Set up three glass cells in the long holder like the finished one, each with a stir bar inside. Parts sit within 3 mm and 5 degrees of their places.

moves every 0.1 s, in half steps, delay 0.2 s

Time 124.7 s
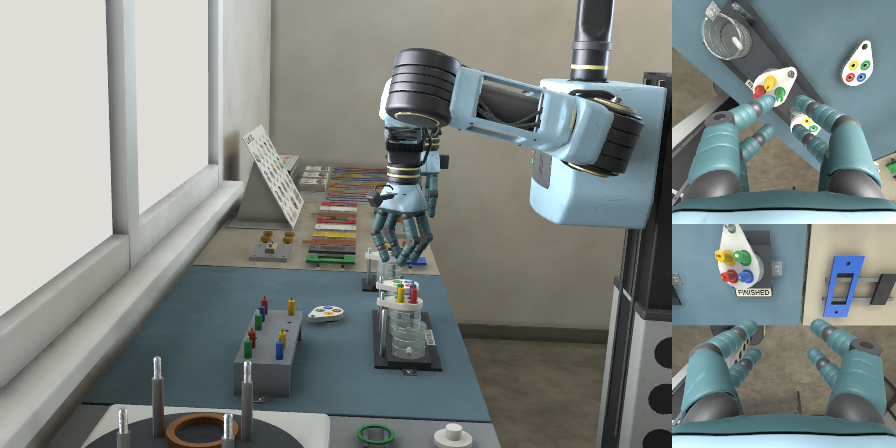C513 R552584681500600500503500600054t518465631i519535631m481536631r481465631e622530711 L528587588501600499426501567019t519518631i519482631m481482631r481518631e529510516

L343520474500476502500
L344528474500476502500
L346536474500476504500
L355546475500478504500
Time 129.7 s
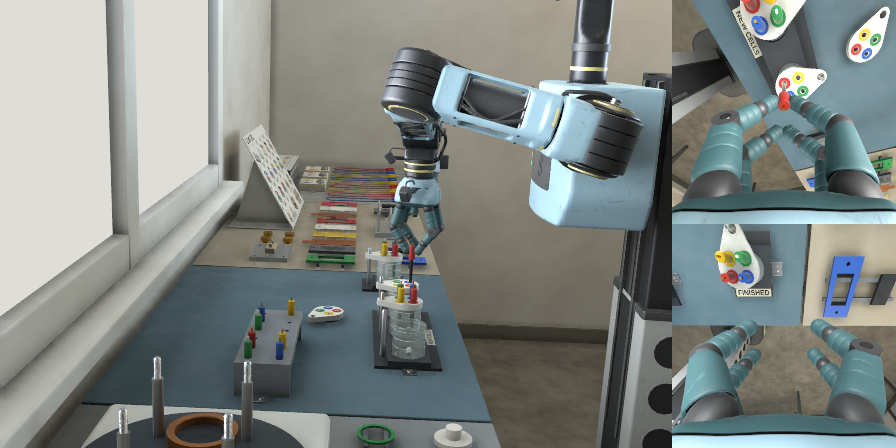C513 R552584681500600500503500600054t518465631i519535631m481536631r481465631e622530711 L541589611500600500409500542007t519511631i519488631m481492629r481506629e530510539

L502502498
L502504500
L502512500
L502518500
L502532498
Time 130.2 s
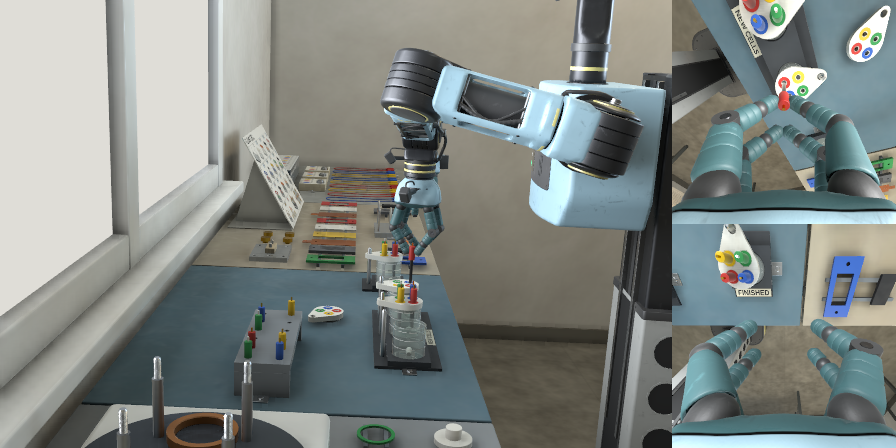C513 R552584681500600500503500600054t518465631i519535631m481536631r481465631e622530711 L541589611500600500409500542007t519511631i519488631m481492629r481506629e530510539

L502542498
L502552498
L502552498
L502542496e499516510
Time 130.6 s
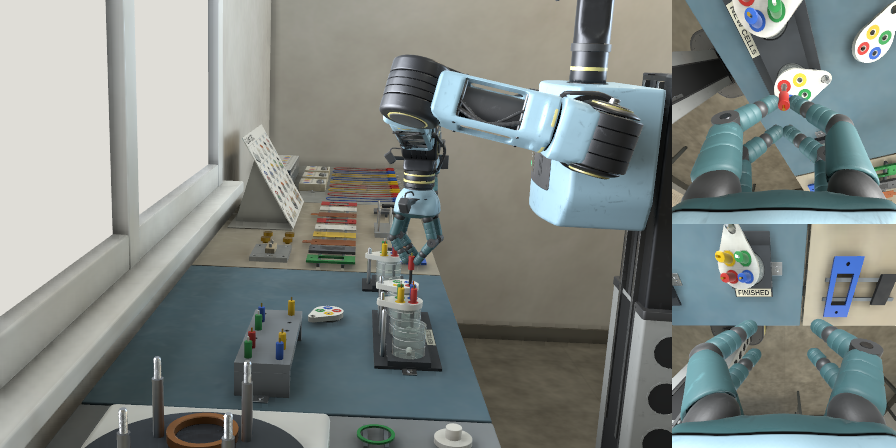C513 R552584681500600500503500600054t518465631i519535631m481536631r481465631e622530711 L541595611500600500409500542007t519511631i519488631m481492629r481506629e529513540

L502526498t500496499i500507498r500499500e501506510
Lt500499499i500502499m500501500
Lt500501500i500499500m500499500r500501500
Lt500503500i500497500m500497500r500503500
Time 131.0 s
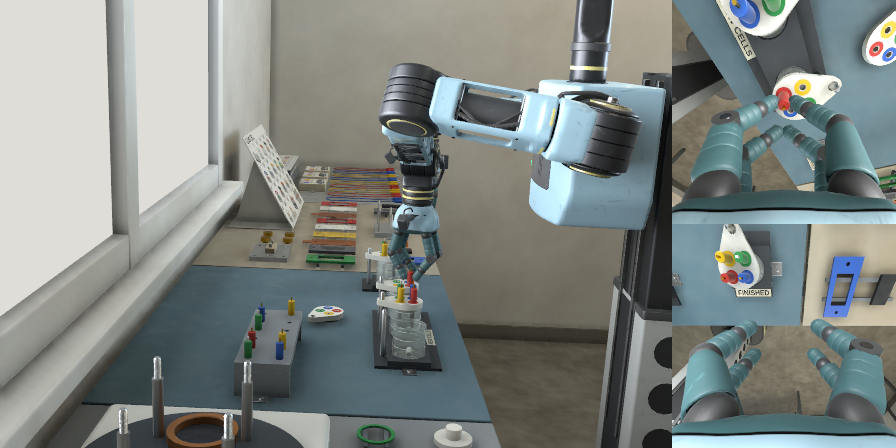C513 R552584681500600500503500600054t518465631i519535631m481536631r481465631e622530711 L541602611500600500409500542008t519512631i519488631m481492629r481506629e529516542

Lt500504500i500496500m500496500r500505500
Lm500497500r500504500
Lt500503500m500497501r500505501
Lm500496502r500505502
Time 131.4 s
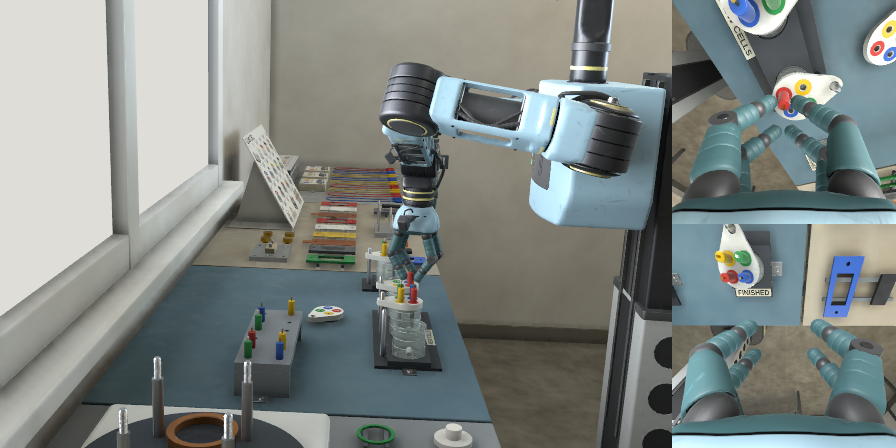C513 R552584681500600500503500600054t518465631i519535631m481536631r481465631e622530711 L541602611500600500409500542014t519515631i519485631m481489629r481509629e529516542

Lm500496502r500505502
Lm500496501r500504501
Lm500497501
hold
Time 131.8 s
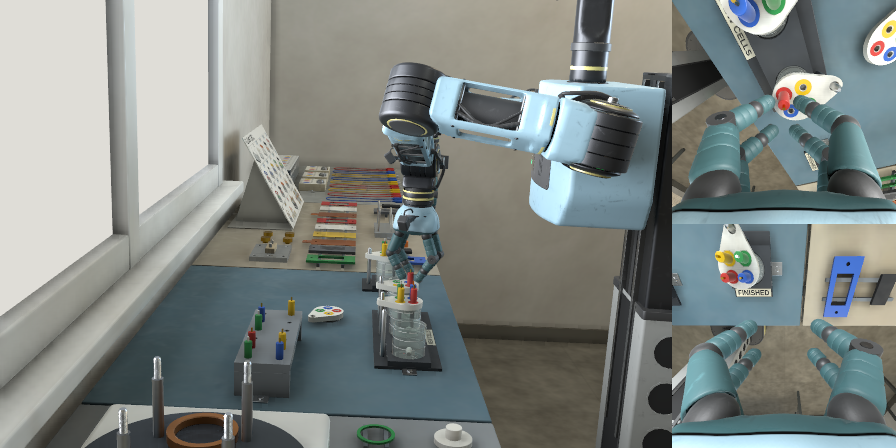C513 R552584681500600500503500600054t518465631i519535631m481536631r481465631e622530711 L541602611500600500409500542018t519517631i519483631m481485630r481515631e529516542

hold
L502468498500498500500r500501500
L493440493500492500500t500501500i500499500m500498500r500502500
L459426468500472500500
L419434440500452500500
L385452415500438500500
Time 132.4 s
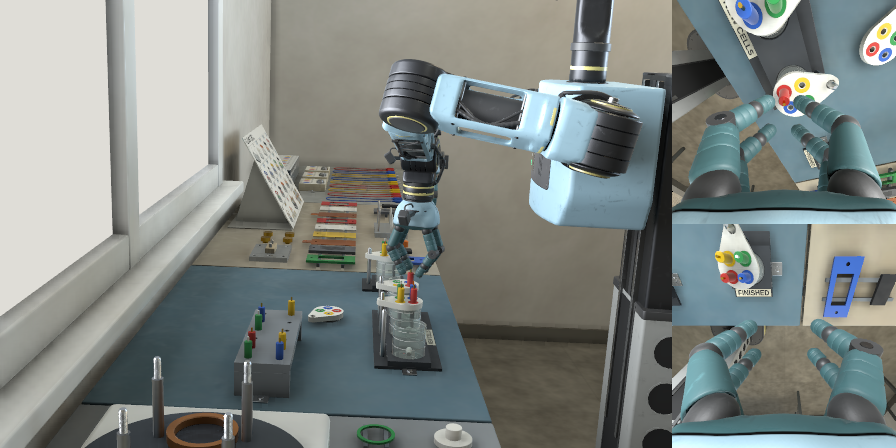C513 R552584681500600500503500600054t518465631i519535631m481536631r481465631e622530711 L540598611500600500409500541018t519517631i519483631m481483631r481517631e529513541

L369472403500430500500
L363486400500428500500
L363492400498428500500
L363498400498428502500
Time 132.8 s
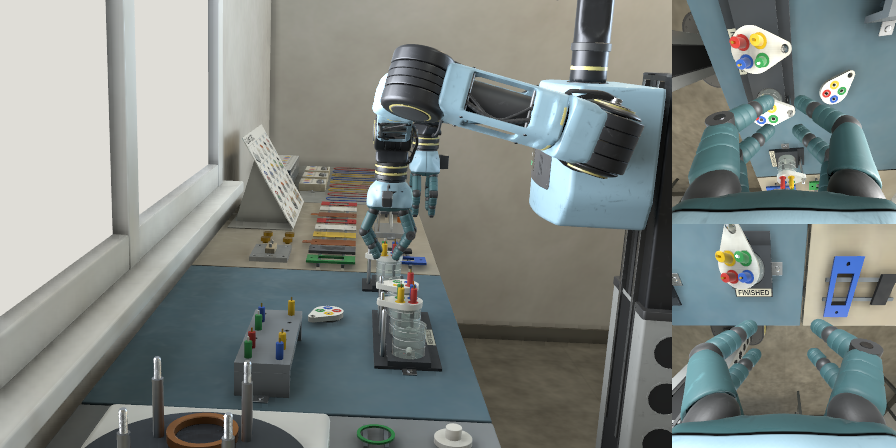C513 R552584681500600500503500600054t518465631i519535631m481536631r481465631e622530711 L523589599500600501400500510020t519518631i519482631m481482631r481518631e529509526

L363502400498428502500
L361508398498426502500
L361514398498426502500
L363526400498426502500
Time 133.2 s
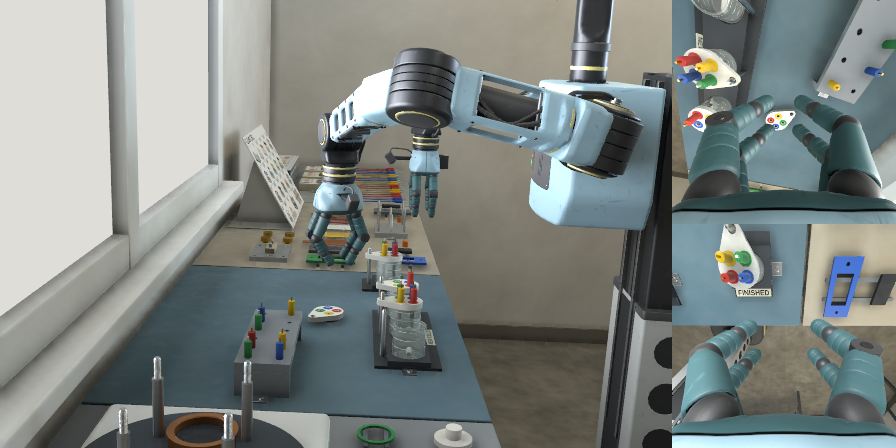C513 R552584681500600500503500600054t518465631i519535631m481536631r481465631e622530711 L499588582500600500406501467020t519518631i519482631m481482631r481518631e529511515

L372540407500430502500
L398554424500438502500
L430562447498452502500
L465548471498470502500
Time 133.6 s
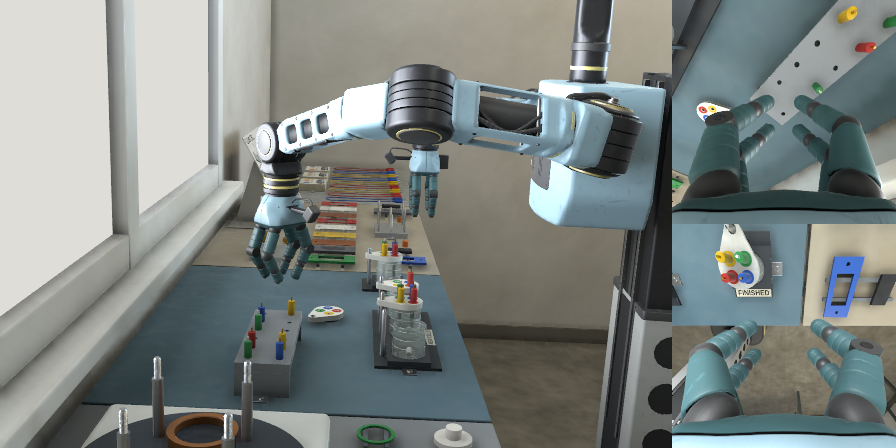C513 R552584681500600500503500600054t518465631i519535631m481536631r481465631e622530711 L475592565501600500429501430020t519518631i519482631m481482631r481518631e528517513

L487526489498486504500
hold
hold
hold
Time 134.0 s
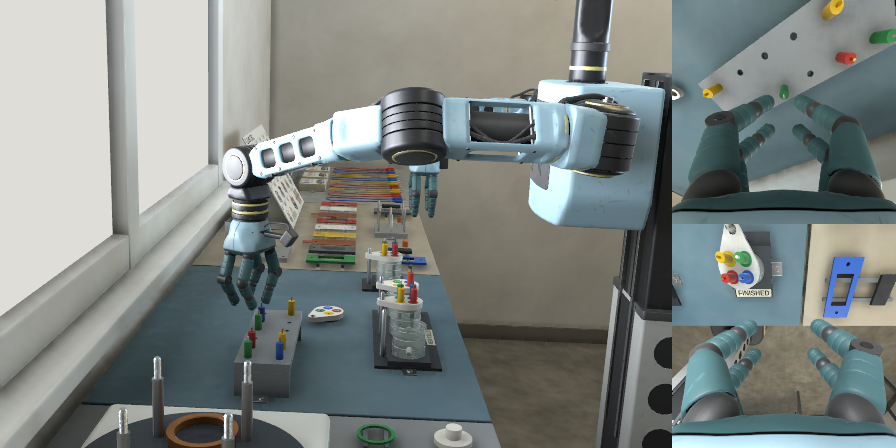C513 R551584681500600500503500600054t518465631i519535631m481536631r481465631e622530711 L466600558501600500446501416020t519518631i519482631m481482631r481518631e527523517

hold
hold
L502518498
L502534498
L502542498
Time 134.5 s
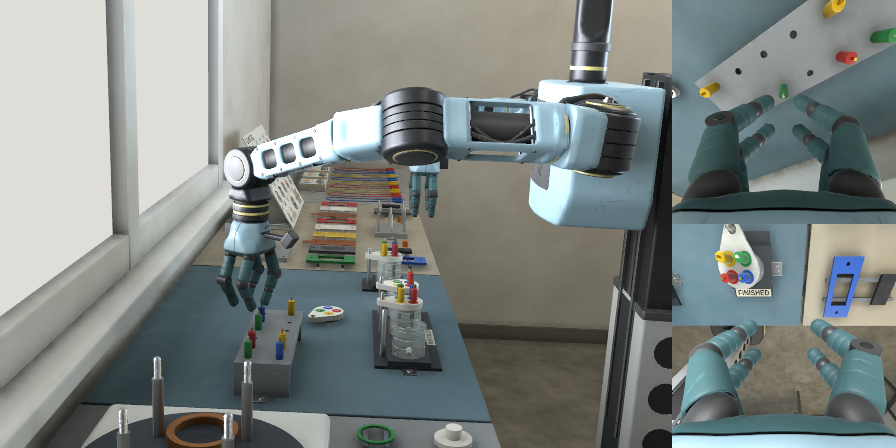C513 R552584681500600500503500600054t518465631i519535631m481536631r481465631e622530711 L466600558500600500447500415020t519518631i519482631m481482631r481518631e527523516

L502534500t500495500i500506500m500505500r500496500
L502520500
Lt500495500i500506500m500505500r500496500
Lt500495500i500504500m500505500r500496500
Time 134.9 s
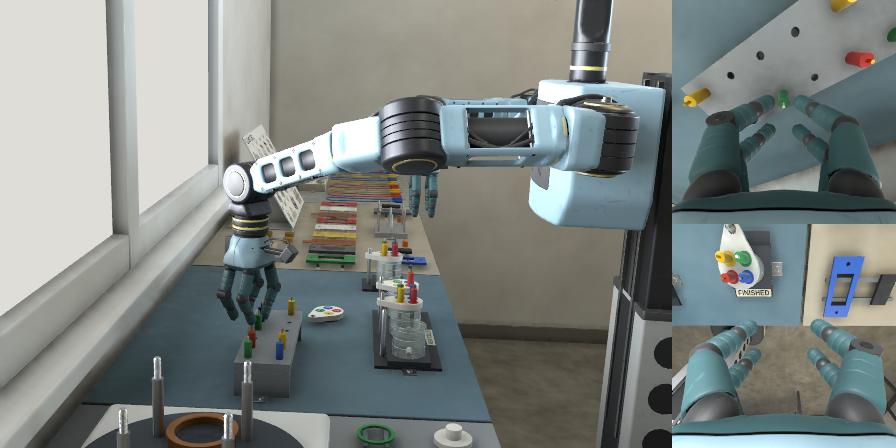C513 R552584681500600500503500600054t518465631i519535631m481536631r481465631e622530711 L466607558500600500446500416016t519516631i519484631m481483631r481517631e527527518

Lt500498500i500501500m500504500r500496500
Lt500498499i500504498m500502499r500498499
Lt500495498i500510496m500506497r500494498
Lm500506497
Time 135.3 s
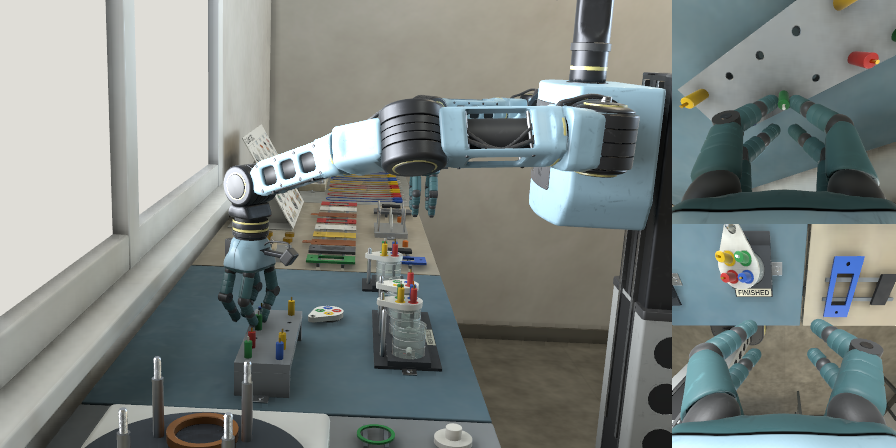C513 R552584681500600500503500600054t518465631i519535631m481536631r481465631e622530711 L466607558500600500447500416010t519512632i519487632m481489631r481512631e527527518

L502494498t500494498i500510497m500506498r500494498
L502470498
L502440498
L504412498r500498499
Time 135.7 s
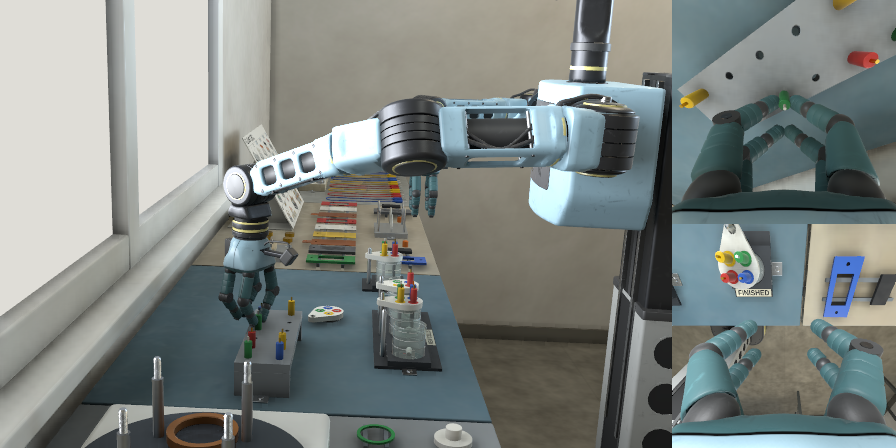C513 R552584681500600500503500600054t518465631i519535631m481536631r481465631e622530711 L466607558500600500447500416008t519512631i519489631m481494629r481508629e527527518

L510396503e505442489
L533388525500502498500
L559392550500504498500
L588414577500506498500
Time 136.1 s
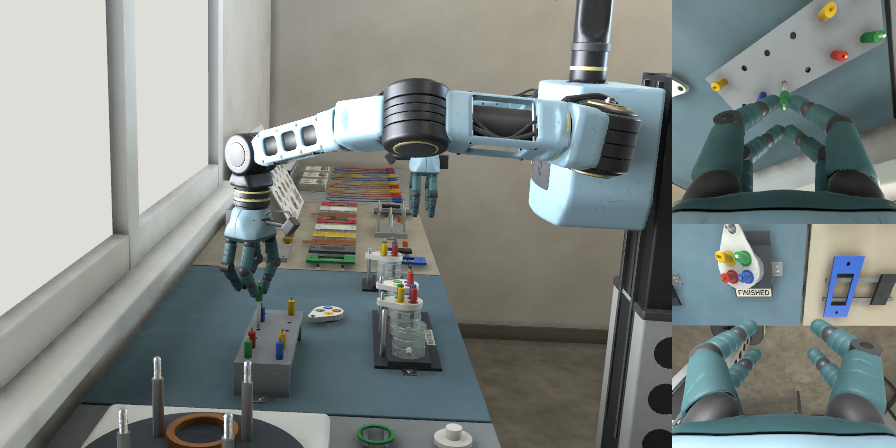C513 R552584681500600500503500600054t518465631i519535631m481536631r481465631e622530711 L466592559499600500447500415008t519512631i519489632m481494629r481508629e527520515

L608442591500508500500
L619470602500508500500
L624486606500508498500
L624500610502506498500
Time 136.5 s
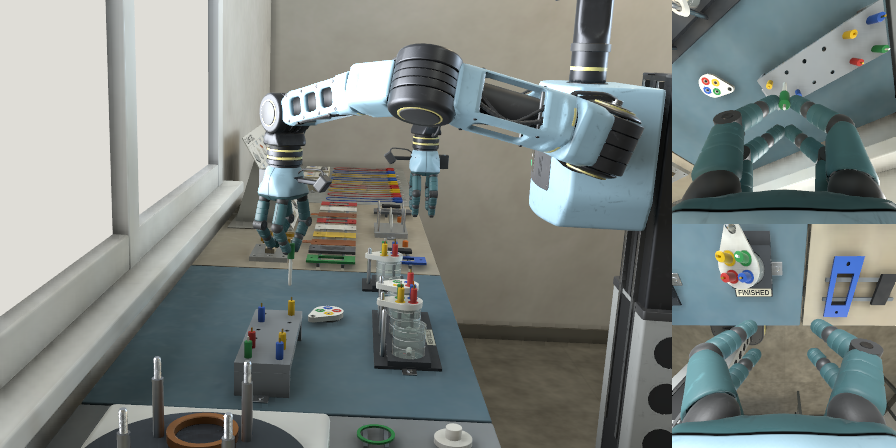C513 R552584681500600500503500600054t518465631i519535631m481536631r481465631e622531711 L481578572499600500444499417008t519512631i519489632m481494629r481508629e530509514

L624508608502506498500
L626514608502506498500
L626518608502508498500
L624526608
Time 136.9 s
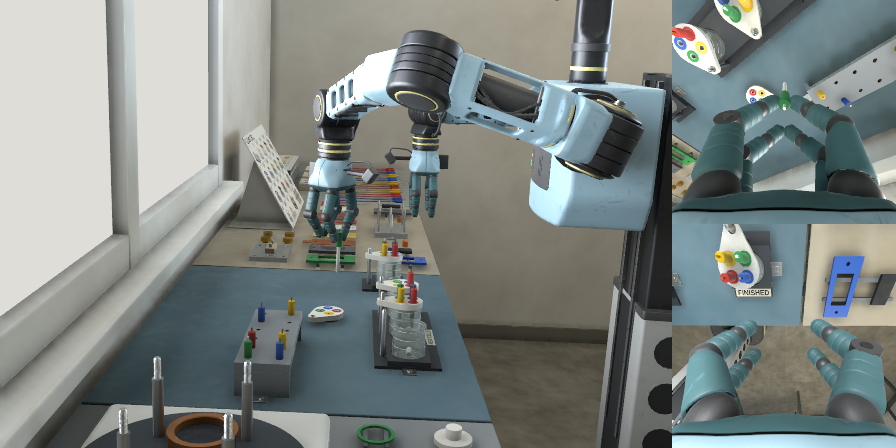C513 R552584681500600500503500600054t518465631i519535631m481536631r481465631e622530711 L502578591499600500440499420008t519512631i519489632m481494629r481508629e530505521

L619534602502506498500e508506596
L599542584502506500500e511508585
L573546561502506500500
L542536534
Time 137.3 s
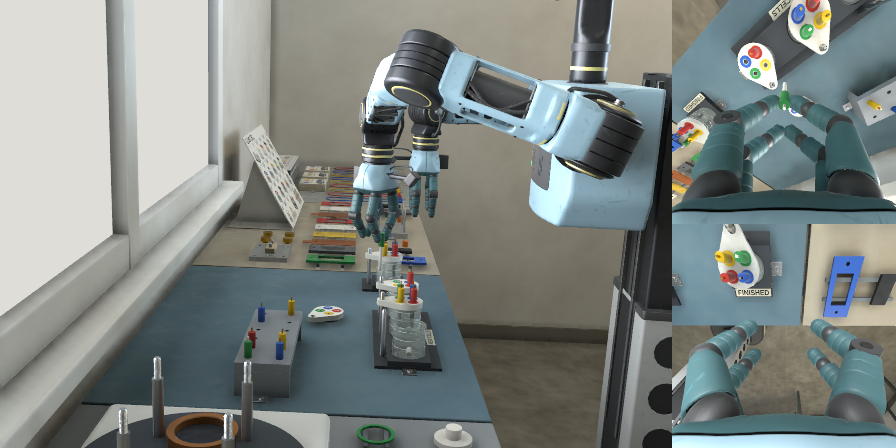C513 R552584681500600500503500600054t518465631i519535631m481536631r481465631e622530711 L522583609500600499438499422008t519512631i519489632m481494629r481508629e531504535

hold
hold
hold
hold
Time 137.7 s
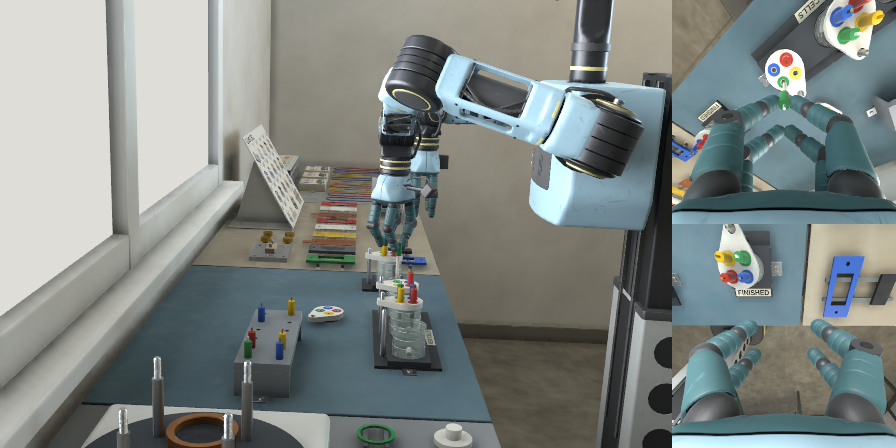C513 R552584681500600500503500600054t518465631i519535631m481536631r481465631e622530711 L529588616499600500436499423008t519512631i519489632m481494629r481508629e532506544

hold
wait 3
L502500498
L504504500502500498500
L504510500
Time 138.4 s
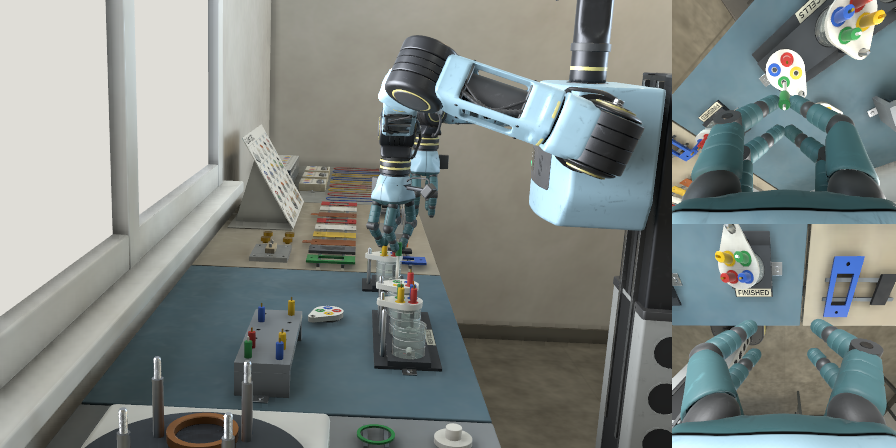C513 R552584681500600500503500600054t518465631i519535631m481536631r481465631e622530711 L529589616500600500436500423008t519512631i519489632m481494629r481508629e532506544

L502518500
L502532498
L502544498
L502552496
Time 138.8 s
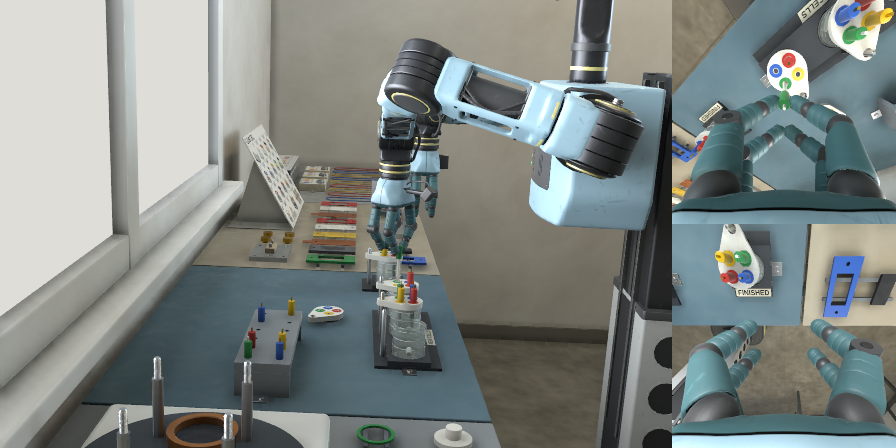C513 R552584681500600500503500600054t518465631i519535631m481536631r481465631e622530711 L529591616501600501436501423008t519512631i519489632m481494629r481508629e532507544

L502552496
L502540496
L502526498t500496498i500507497m500501499
Lt500499500i500503499m500501500r500499500
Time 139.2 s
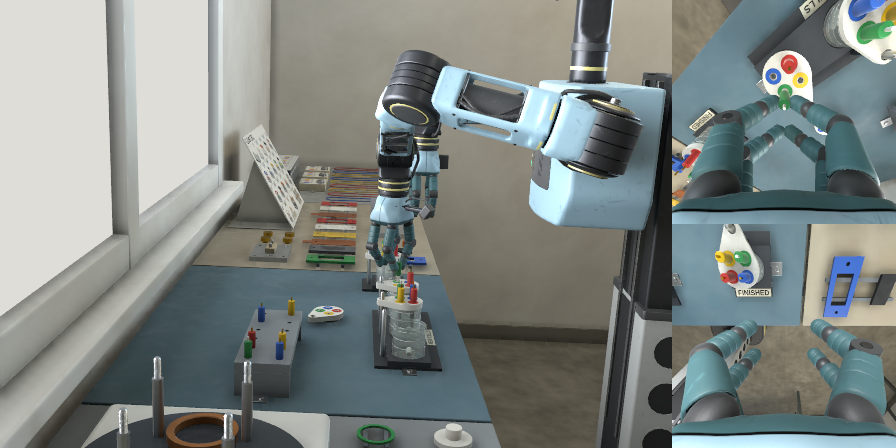C513 R552584681500600500503500600054t518465631i519535631m481536631r481465631e622530711 L529600616501600501436501423008t519512631i519489632m481494629r481508629e531511546

Lt500501500i500499500m500499500r500501500
Lt500503500i500497500m500497500r500504500
Lt500505500i500495500m500495500r500505500
Lr500504500
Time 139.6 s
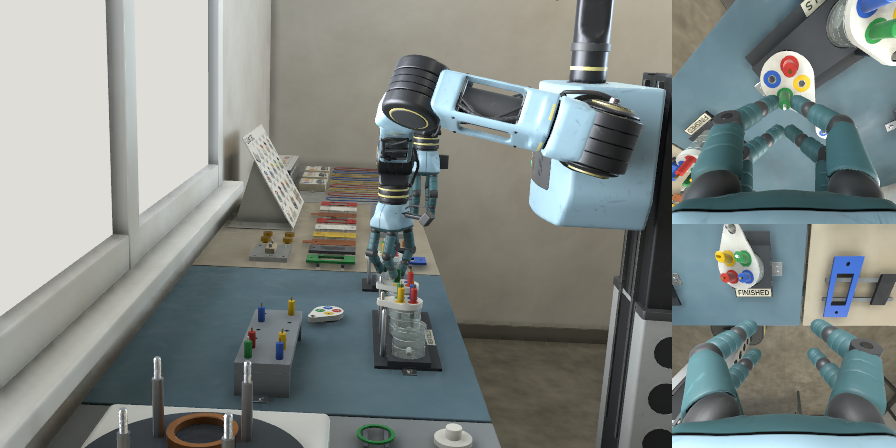C513 R552584681500600500503500600054t518465631i519535631m481536631r481465631e622530711 L529602616501600501436501423010t519513631i519488632m481493629r481508629e531513547

Lt500502500i500496500m500495501r500504501
Lm500495501r500504501
Lm500495502
Li500500499r500503501
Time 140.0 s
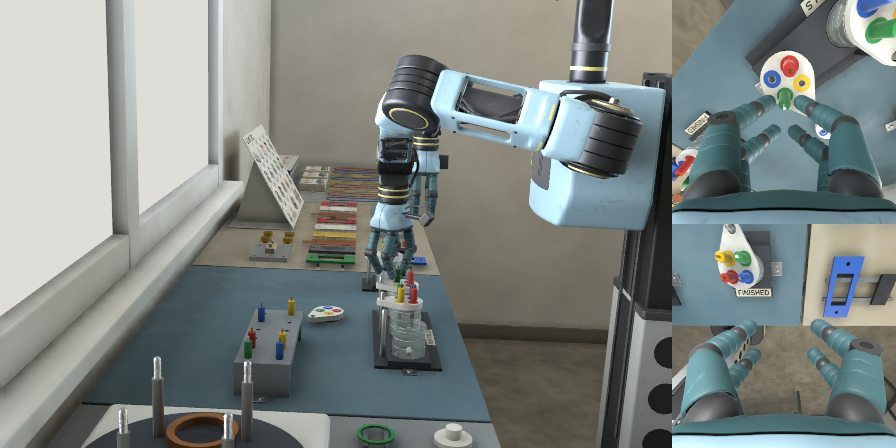C513 R552584681500600500503500600054t518465631i519535631m481536631r481465631e622530711 L529602616501600501436501423018t519518631i519483632m481488629r481513630e531513547

Lm500497501
Lr500502501
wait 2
L502468498
L493438493500502500500t500501500i500499500m500499500r500501500
L460422468500506500500
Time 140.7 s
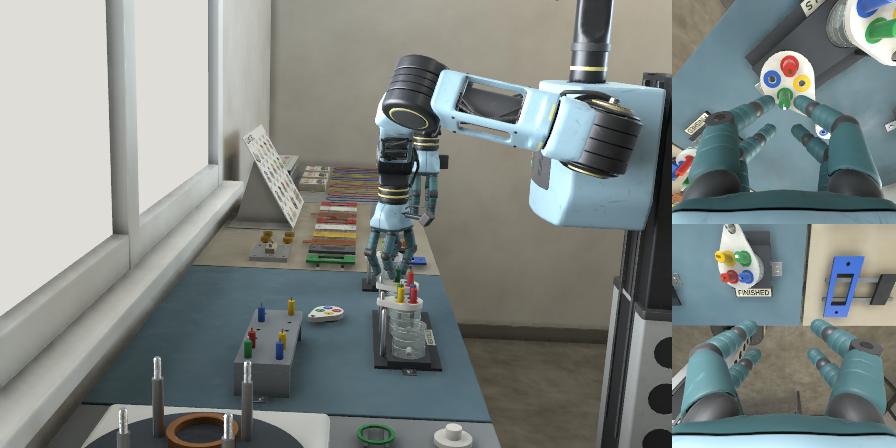C513 R552584681500600500503500600054t518465631i519535631m481536631r481465631e622530711 L529602616501600501436501423019t519517631i519483631m481483631r481517631e531513547

L421430438500512500500r500501500
L386452411498516500500
L369472399498518500500
L365492395498518500500
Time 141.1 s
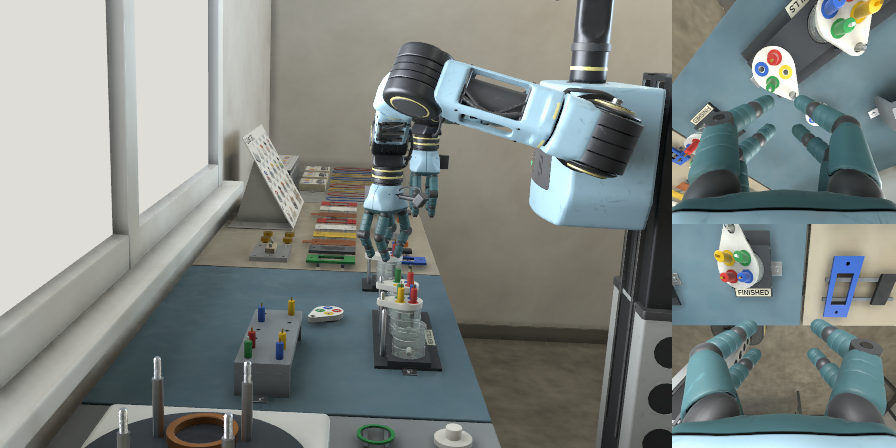C513 R552584681500600500503500600054t518465631i519535631m481536631r481465631e622530711 L524591612501600501434501425020t519518631i519482631m481482631r481517631e530508540

L365504395498520502500
L367522397498520502500
L373540400498518502500
L399560422498516502500
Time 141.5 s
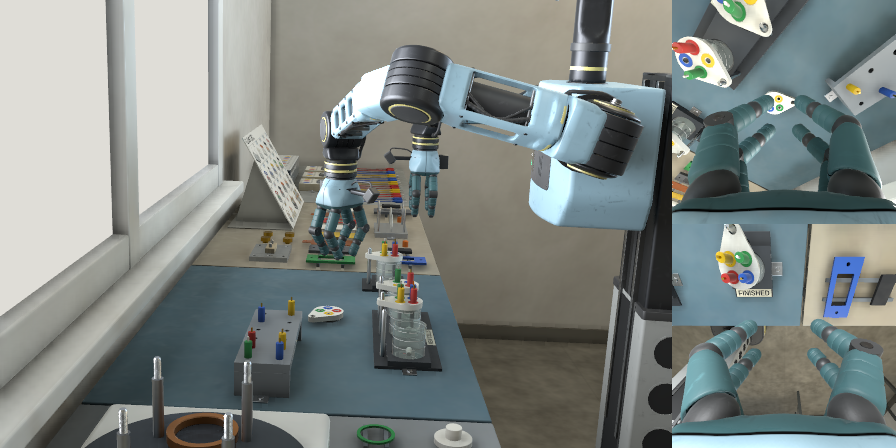C513 R551584681500600500503500600054t518465631i519535631m481536631r481465631e622530711 L500588595501600501426501433020t519518631i519482631m481482631r481518631e528510527

L434570446498512502500
L467554473500508504500
L489530489
hold
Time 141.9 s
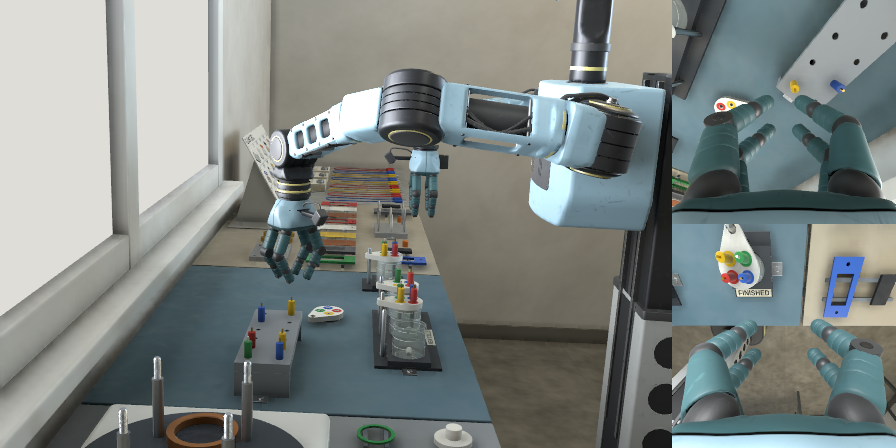C513 R551584681500600500503500600054t518465631i519535631m481536631r481465631e622530711 L482596580501600500419501441020t519518631i519482631m481482631r481518631e527518523

hold
L502500498500500500500
hold
hold
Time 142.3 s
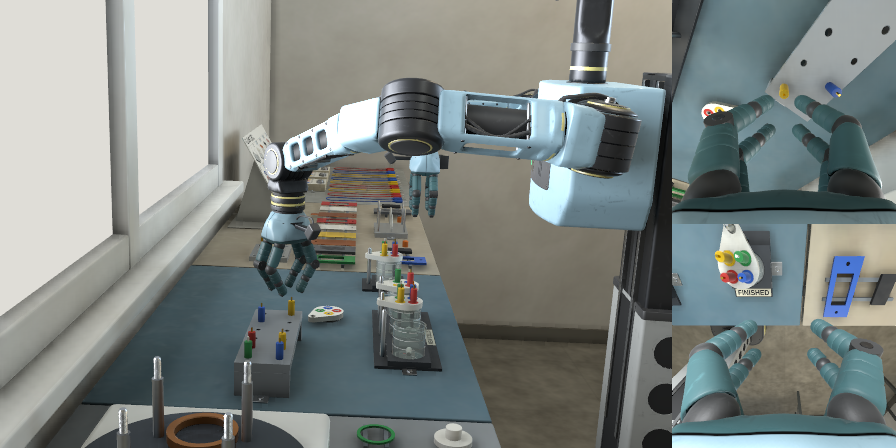C513 R552584681500600500503500600054t518465631i519535631m481536631r481465631e622530711 L480600579500600500418500442020t519518631i519482631m481482631r481518631e527521523

hold
L506516499500514500500
L506532499500526500500
L506540499500526500500
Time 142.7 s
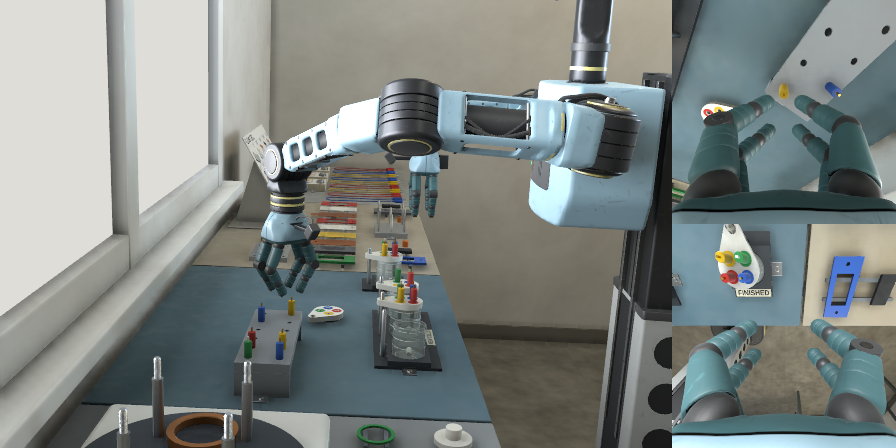C513 R552584681500600500503500600054t518465631i519535631m481536631r481465631e622530711 L480600579500600500418500442020t519518631i519482631m481482631r481518631e527521523

L504532500t500494500i500505500m500505500r500495500
L504520498
L502508498t500494500m500505500r500495500
Lt500496500i500505500m500505500r500495500
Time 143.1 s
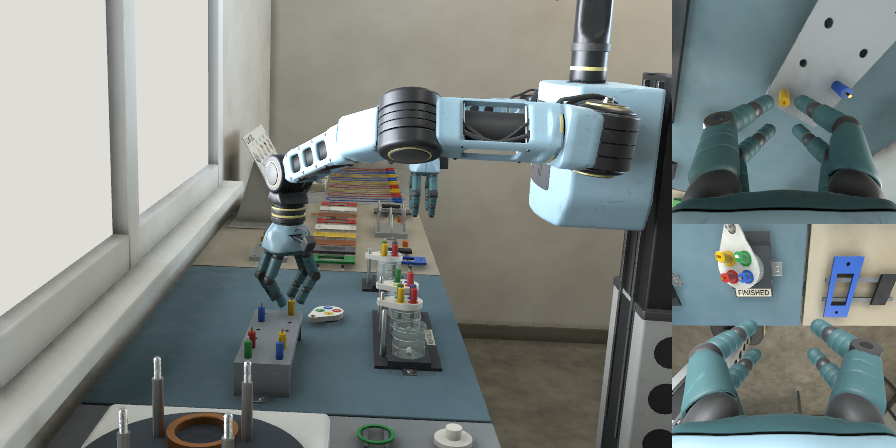C513 R552584681500600500503500600054t518465631i519535631m481536631r481465631e622530711 L481606580500600500412500453019t519517631i519483631m481483631r481517631e526524524

Lt500497499i500503499m500503499r500497499
Lt500495497i500507497m500507497r500493497
L502494498t500494497i500508497m500506497r500493497
L502468498t500494498i500509497m500506498
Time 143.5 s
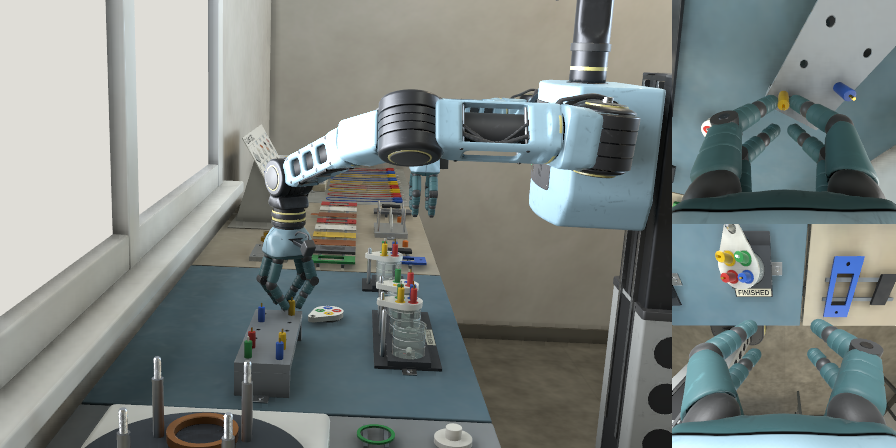C513 R552584681500600500503500600054t518465631i519535631m481536631r481465631e622530711 L481607580500600500412500453009t519512632i519487631m481489631r481511631e526525524

L502434498r500496499
L502404498
L508392501500506500500
L540396518500528500500
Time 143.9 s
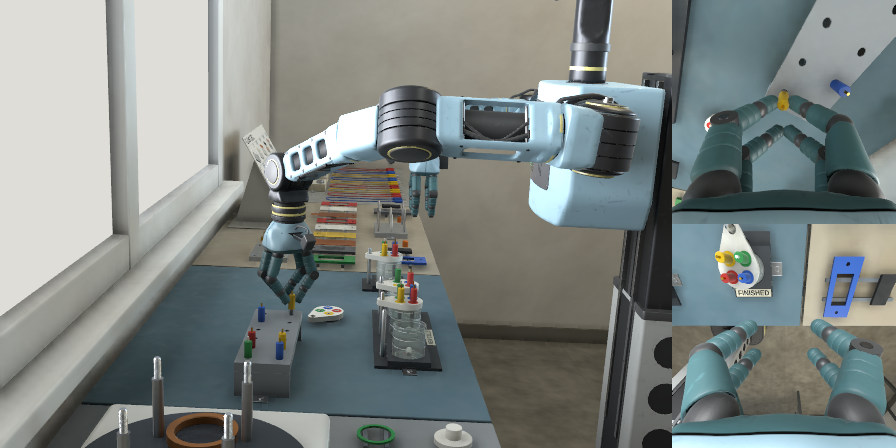C513 R552584681500600500503500600054t518465631i519535631m481536631r481465631e622530711 L481603580500600500412500453008t519511631i519487631m481493629r481507629e527522523

L579412540500558500500
L617440560498580500500e510452503
L642464574498592498500
L655486581498596498500
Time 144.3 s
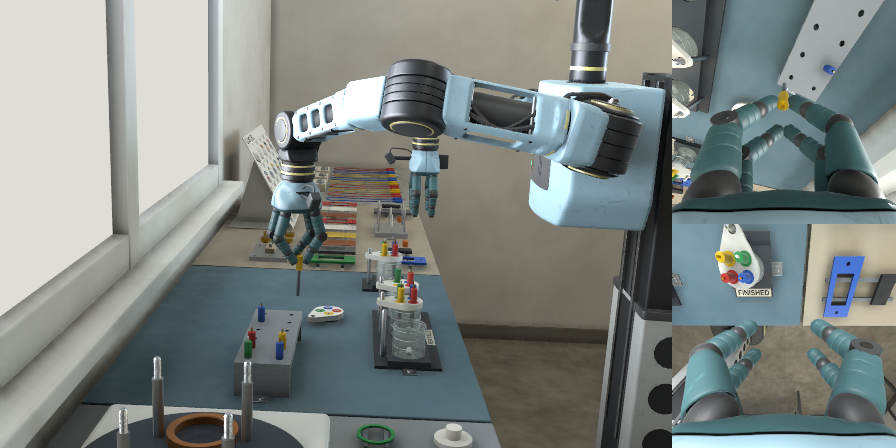C513 R552584681500600500503500600054t518465631i519535631m481536631r481465631e622530711 L486585583499600500406499466008t519511631i519487631m481493629r481507629e528513520

L659498582500598498500
L659508582500600498500
L653520579500598498500
L630534567502586498500
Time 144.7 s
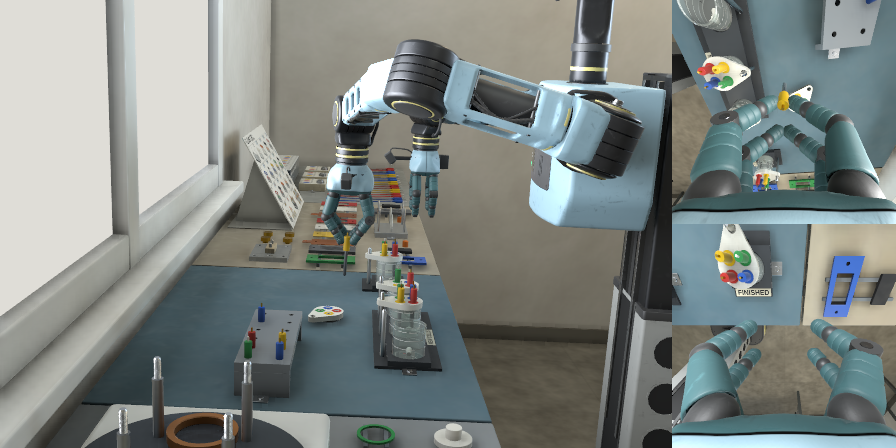C513 R552584681500600500503500600054t518465631i519535631m481536631r481465631e622531711 L511581596499600499402499521008t519511631i519487631m481493629r481507629e529507524

L598546550502568496500
L557536526502542498500
L527522509
hold
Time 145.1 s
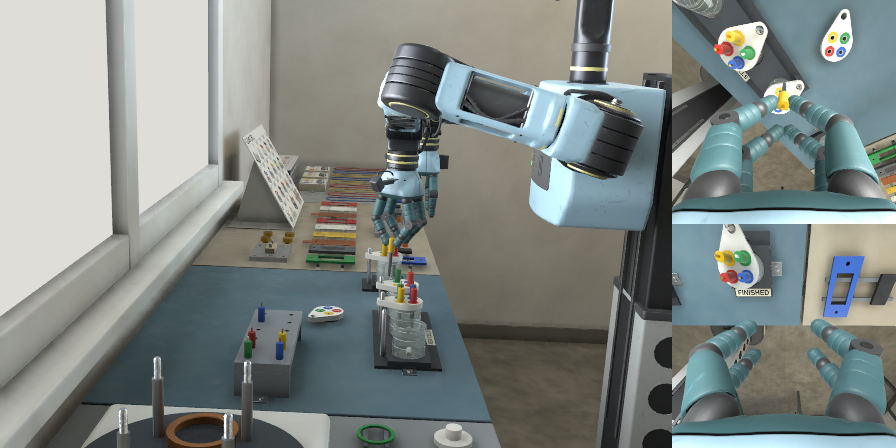C513 R552584681500600500503500600054t518465631i519535631m481536631r481465631e622530711 L533586609499600499426500567008t519511631i519487631m481493629r481507629e529509535

L504500498500502498500
hold
hold
L502500500
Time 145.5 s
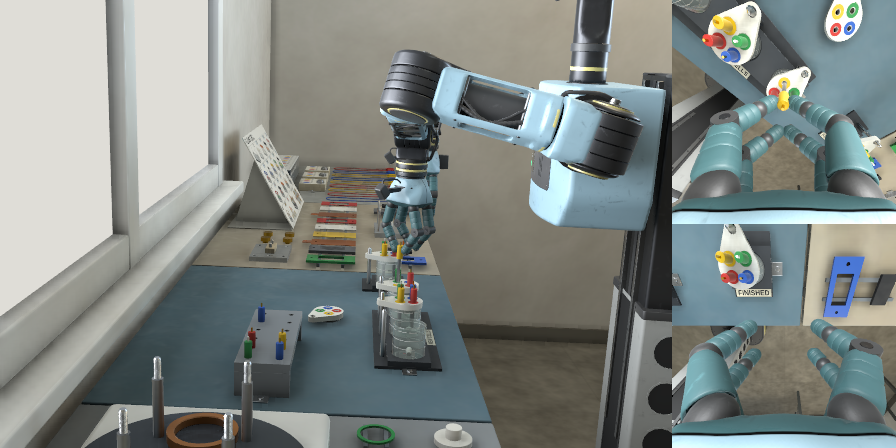C513 R552584681500600500503500600054t518465631i519535631m481536631r481465631e622530711 L536588610500600500432500573008t519511631i519487631m481493629r481507629e529511537

hold
hold
hold
L500502498498500500500
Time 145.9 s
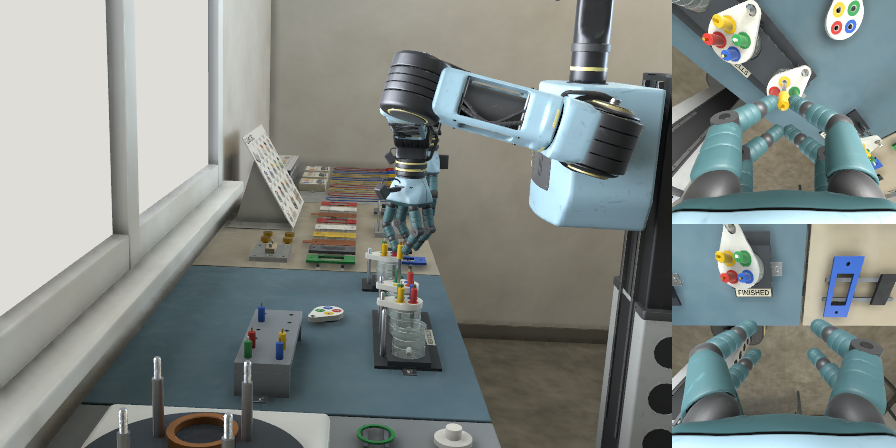C513 R552584681500600500503500600054t518465631i519535631m481536631r481465631e622531711 L536588610500600499432501574008t519511631i519487631m481493629r481507629e529511537

L500506500
L500512500498500498500
L502520500
L502532500
L502544498
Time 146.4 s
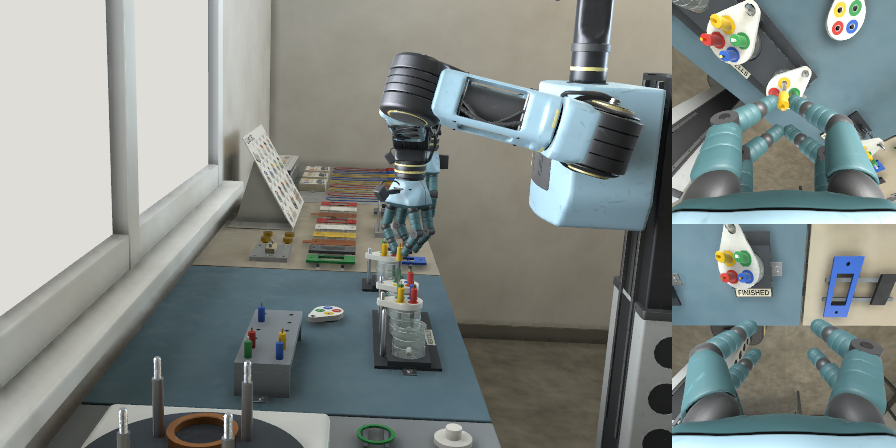C513 R552584681500600500503500600054t518465631i519535631m481536631r481465631e622530711 L536590610501600498432502574008t519511631i519487631m481493629r481507629e529512538

L502552498
L502552498
L502540498
L502524498t500496499i500507497m500502499r500498499
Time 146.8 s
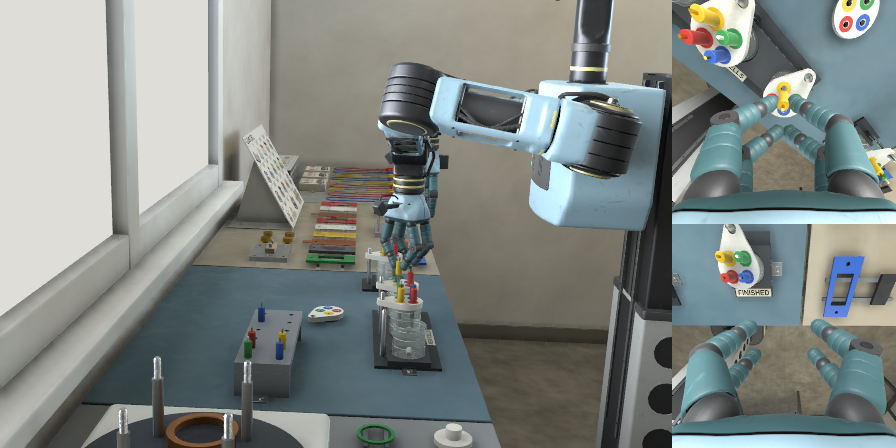C513 R552584681500600500503500600054t518465631i519535631m481536631r481465631e622531711 L536598611501600498432502574008t519511631i519487631m481493629r481507629e529515540

L502510498t500499500i500502499m500501500r500499500
Lt500501500i500499500m500499500r500501500
Lt500503500i500497500m500497500r500503500
Lt500505500i500495500m500495500r500505500
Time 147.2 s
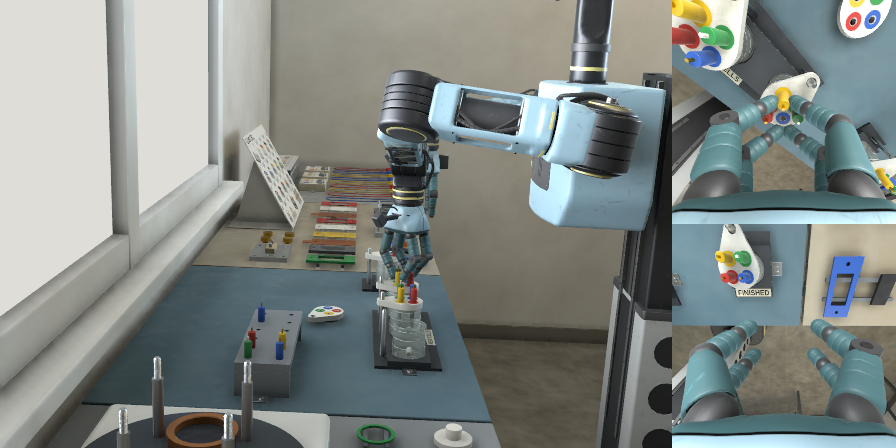C513 R552584681500600500503500600054t518465631i519535631m481536631r481465631e622530711 L536602611501600498432502573009t519511631i519487631m481493629r481507629e528518541

hold
L502500498i500499500m500495501r500505501
Lm500495501r500505501
Li500501500r500505501
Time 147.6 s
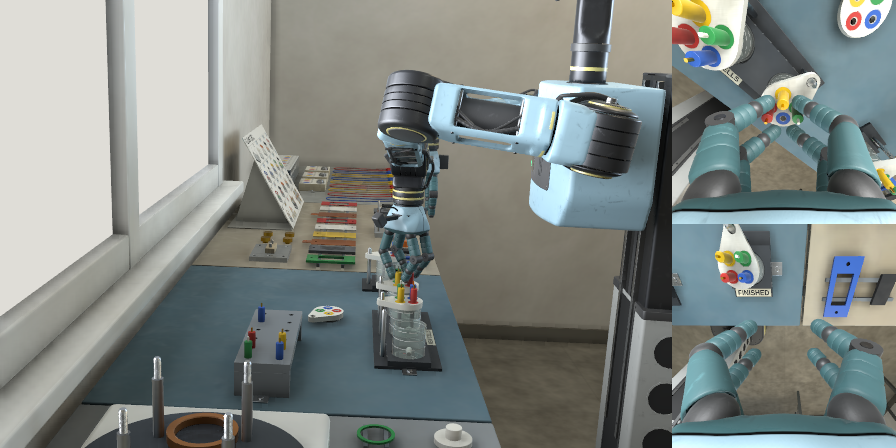C513 R552584681500600500503500600054t518465631i519535631m481536631r481465631e622531711 L536602611501600498432502574018t519516631i519482631m481488630r481512630e528518541

Lm500497501
Lm500498501
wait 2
L502468498m500499500
L495440492t500502500i500499500m500498500r500502501
L461424470
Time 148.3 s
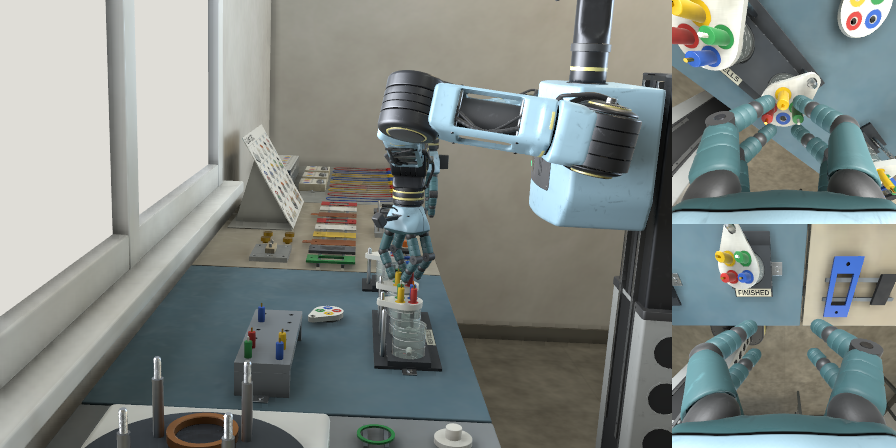C513 R552584681500600500503500600054t518465631i519535631m481536631r481465631e622530711 L536602611501600498432502574017t519517631i519483631m481484631r481516631e528518541

L420432444t500501500e497464436
L385452421r500501500
L368470409500500502500
L364486405
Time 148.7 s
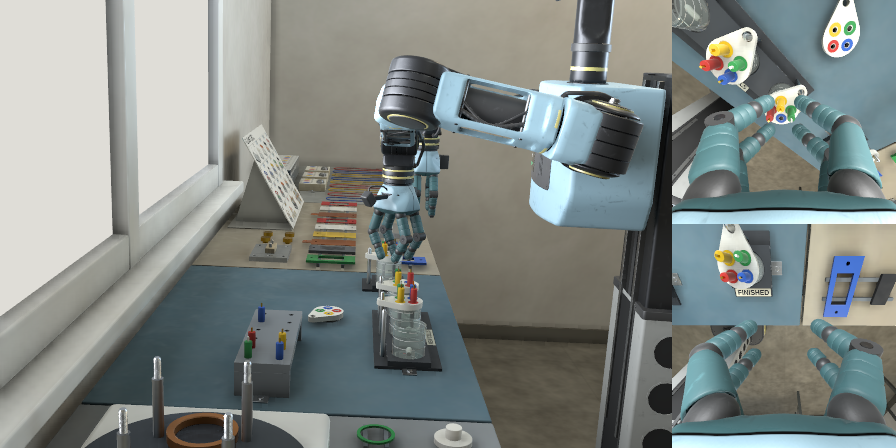C513 R552584681500600500503500600054t518465631i519535631m481536631r481465631e622531711 L528590605501600498432502574020t519518631i519482631m481482631r481518631e528513534

L361494404500500502500
L361504404
L361510404500500502500
L362526406
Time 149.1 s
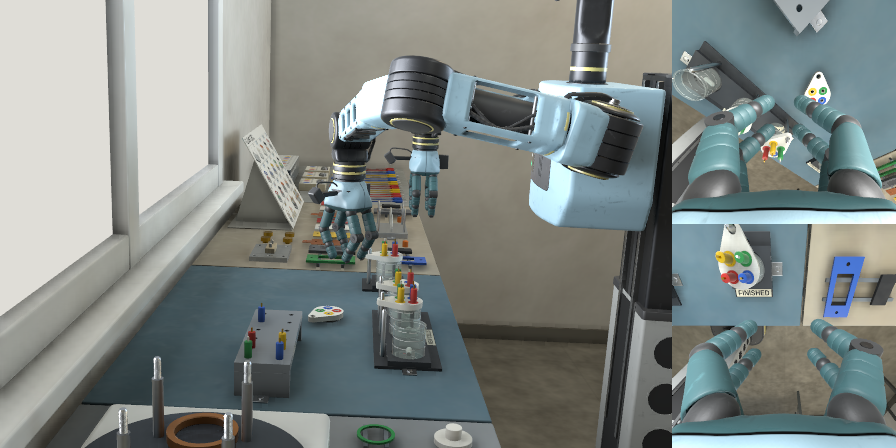C513 R552584681500600500503500600054t518465631i519535631m481536631r481465631e622531711 L504588589501600499432501574020t519518631i519482631m481482631r481518631e528513521

L370540411
L398558430500500502500
L433564453
L467550475500500504500
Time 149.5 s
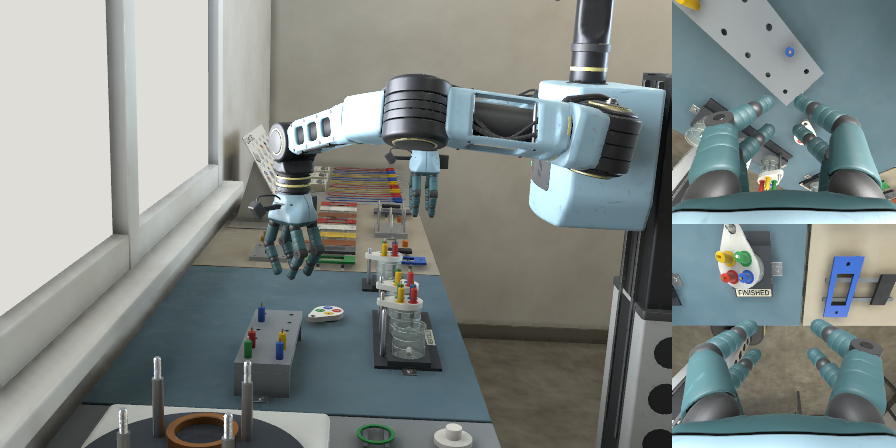C513 R552584681500600500503500600054t518465631i519535631m481536631r481465631e622531711 L480592574501600500432501574020t519518631i519482631m481482631r481518631e528518516

L489526489
hold
hold
hold
